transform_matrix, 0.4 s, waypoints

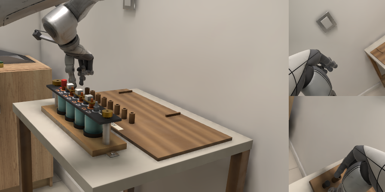R 572 114 62, 3 2 -100, 87 49 3, 13, tips 15 30 134, 16 71 135, 6 47 80, -11 43 71. L 539 343 305, 0 0 -100, -100 0 0, 104, tips 9 10 133, 25 -112 135, 6 -113 135, -11 -113 131. Base. Camera 111 -868 343, 58 76 -28, 81 -59 7
right matrix: -0.490 0.871 0.030 0.572 0.872 0.490 0.015 0.114 -0.002 0.033 -0.999 0.062; gripper: 0.013; thumb: 0.015 0.030 0.134; index: 0.016 0.071 0.135; middle: 0.006 0.047 0.080; ring: -0.011 0.043 0.071
left matrix: 0.000 -1.000 -0.002 0.539 -1.000 0.000 -0.001 0.343 0.001 0.002 -1.000 0.305; gripper: 0.104; thumb: 0.009 0.010 0.133; index: 0.025 -0.112 0.135; middle: 0.006 -0.113 0.135; ring: -0.011 -0.113 0.131
base: 0.000 0.000 0.000

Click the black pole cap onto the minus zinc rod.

right matrix: -0.490 0.871 0.030 0.574 0.872 0.489 0.015 0.120 -0.002 0.034 -0.999 0.045; gripper: 0.014; index: 0.016 0.072 0.135; ring: -0.011 0.043 0.072
left matrix: 0.000 -1.000 -0.002 0.540 -1.000 0.000 -0.001 0.343 0.001 0.002 -1.000 0.305
